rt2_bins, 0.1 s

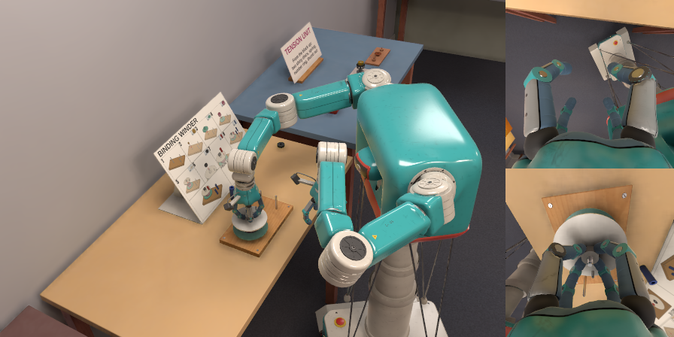R 493 5 84, -2 0 -100, 9 -100 0, 20, tips 0 -16 122, 17 0 122, 0 17 123, -16 0 123. L 292 170 209, 8 -3 -100, 30 -95 5, 69, tips 0 41 123, 41 0 123, 0 -41 123, -41 0 123. Base. Camera 481 1189 1216, -1 -78 -62, -100 7 -7

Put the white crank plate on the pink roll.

0 128 128 128 128 128 128 243 128 125 129 132 128 130 128 132 130 123 128 130 128 128 128 128 128 128 113 128 128 128 128 128 128 128 128 128 128 128 128 128 128 128
